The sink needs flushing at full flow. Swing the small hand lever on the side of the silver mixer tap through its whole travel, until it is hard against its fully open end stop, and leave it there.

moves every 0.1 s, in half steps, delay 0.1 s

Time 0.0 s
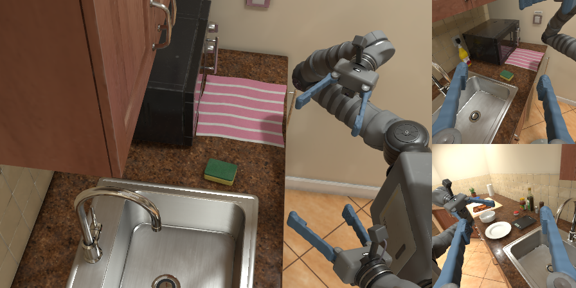C552 R572703434444507417417504556124e586765533 L566722385462529588592525531124e572770282

hold
R488502501501502498500
R469502500502504496500
R442508499503508495500
R420514497505512494491
R402528499506516492500
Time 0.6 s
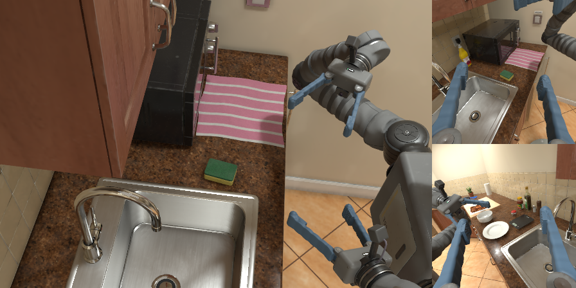C552 R562705433441511420420505560115e586765533 L566722385462529588592525531124e572770282

R386540499506518492489
R376554501507520490500e493518492
R371564501508522488489e489520487
R374570500508522488500
R376576501508524488489
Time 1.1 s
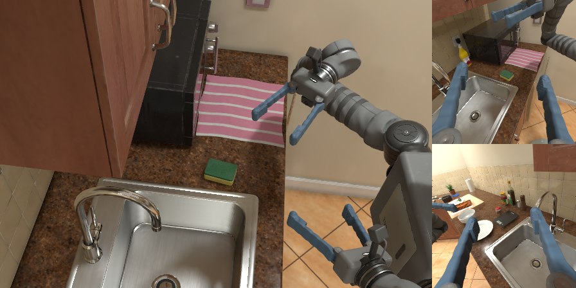C552 R536717433431520430430507571088e584768531 L566722385462529588592525531124e572770282

R377580502508524488500
R380584501508524488489
R380588501508522488500
R383590500508522488489
R385590501508522488500
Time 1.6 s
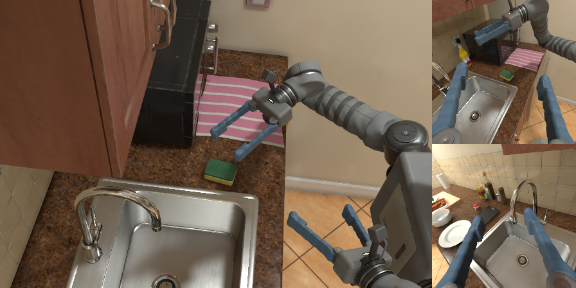C552 R513733433424529442441508581061e580772527 L566722385462529588592525531124e572770282

R386590499508522488489
R387592500509524487500
R388594498511524488492
R388594498510524489500
R388594498508522488500
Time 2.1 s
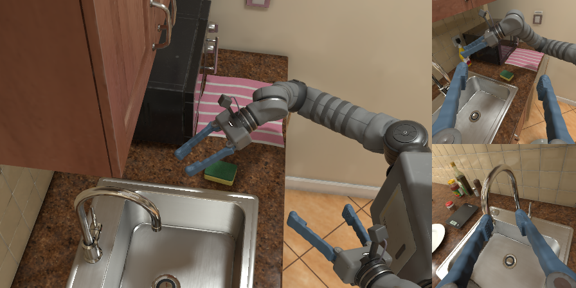C552 R489752432419540457456506589042e574776519 L566722385462529588592525531124e572770282

R389594497508522488500
R389594497508522488500e462498451
R390592495508522488500e462478456
R392590496508522488500e460464455
R399584495507522490500e461458453
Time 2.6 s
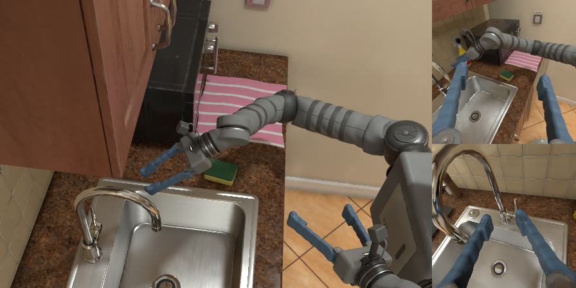C552 R463774431418550474472504596042e566775509 L566722385462529588592525531124e572770282

R406576494507520490500e462458451
R420564494506516492500e465460450
R430552495505514494500e468464452
R444540496505510496500e475470458
R457530496504508497500e480476465
